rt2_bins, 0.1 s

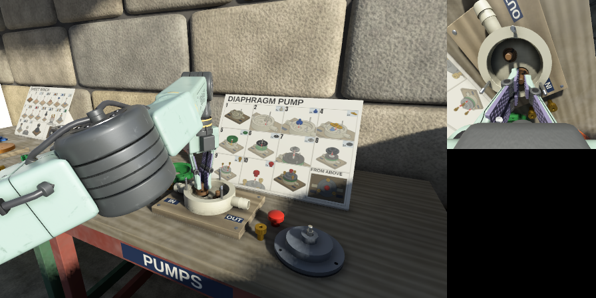R 822 -87 72, 0 0 -100, -90 43 0, 9. Base. Camera 322 -442 372, 82 47 -33, 49 -87 -1

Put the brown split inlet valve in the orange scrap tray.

0 128 130 140 128 128 133 241 128 128 128
